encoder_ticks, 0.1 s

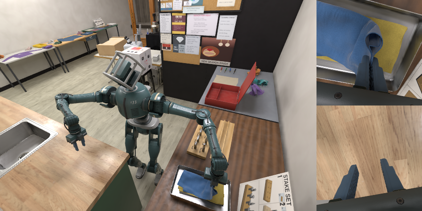R joints 109 48 -99 111 95 -87 -20, 454 -195 214, 17 -2 -99, -98 13 -17, 40. L joints 115 84 -125 66 97 -81 -20, 373 652 102, 1 0 -100, 1 100 0, 4. Torso joints 417. Base. Camera 847 563 1005, -73 -32 -61, -35 93 -7
3290,2593,921,3309,3126,1058,1817,40,3359,3006,622,2803,3147,1122,1826,4,417,0,0,2048

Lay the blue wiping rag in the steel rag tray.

3290,2593,921,3309,3126,1058,1817,40,3307,2974,612,2721,3205,1162,1765,0,417,0,0,2048
